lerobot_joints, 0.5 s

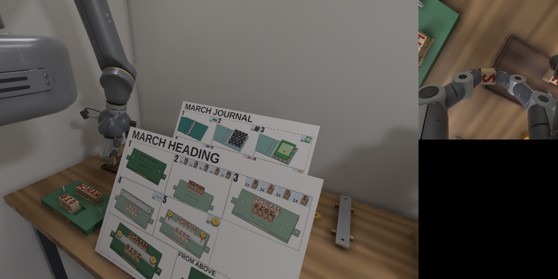R joints -41 59 -14 119 -78 -30 97, 407 260 884, -7 26 -96, 86 50 7, 17, tips 0 -21 176, 30 94 176, 0 19 178, -30 95 177. Torso joints 980. Base. Camera -3 -373 1265, 78 47 -42, 52 -85 2
{"j1.pos": -40.6, "j2.pos": 58.9, "j3.pos": -13.5, "j4.pos": 118.8, "j5.pos": -77.7, "j6.pos": -30.4, "j7.pos": 97.4, "grip.pos": 11, "thumb_x.pos": 0.0, "thumb_y.pos": -21.1, "thumb_z.pos": 175.6, "index_x.pos": 30.3, "index_y.pos": 94.4, "index_z.pos": 176.1, "middle_x.pos": 0.0, "middle_y.pos": 19.0, "middle_z.pos": 177.7, "ring_x.pos": -30.3, "ring_y.pos": 94.9, "ring_z.pos": 176.5, "t1.pos": 980.0, "forward.pos": 0.0, "left.pos": 0.0, "turn_left.pos": 0.0}

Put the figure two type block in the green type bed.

{"j1.pos": -50.7, "j2.pos": 60.3, "j3.pos": -19.4, "j4.pos": 119.9, "j5.pos": -102.1, "j6.pos": -35.3, "j7.pos": 67.3, "grip.pos": 1, "thumb_x.pos": 0.0, "thumb_y.pos": -12.4, "thumb_z.pos": 172.8, "index_x.pos": 30.3, "index_y.pos": 94.7, "index_z.pos": 176.0, "middle_x.pos": 0.0, "middle_y.pos": 5.2, "middle_z.pos": 172.4, "ring_x.pos": -30.3, "ring_y.pos": 94.7, "ring_z.pos": 176.6, "t1.pos": 980.2, "forward.pos": 0.0, "left.pos": 0.0, "turn_left.pos": 0.0}
